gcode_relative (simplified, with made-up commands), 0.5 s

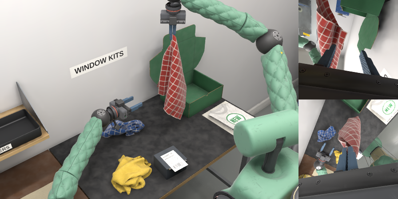R 750 -179 546, 0 0 -100, -67 -74 -1, 2. L 797 13 235, 3 -100 -4, 100 3 -1, 60. Base. Camera -289 776 1223, 63 -50 -59, -62 -78 -2

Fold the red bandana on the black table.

T1 G91 G1 X0.0 Y-0.1 Z-0.2 A-0.1 B0.1 C10.7 S0.2
T2 G91 G1 X-15.1 Y-15.1 Z0.9 A3.3 B-0.1 C-1.0 S56.9
